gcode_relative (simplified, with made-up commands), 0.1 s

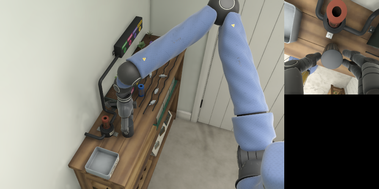R 606 -410 77, -1 0 -100, 17 -98 0, 59, tips 0 -41 176, 15 40 178, -15 40 178. Base. Camera 361 301 1081, 16 -66 -73, -97 -23 -1

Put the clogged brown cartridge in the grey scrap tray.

G91 G1 X0.1 Y-0.2 Z15.3 A0.0 B0.0 C0.0 S59.8
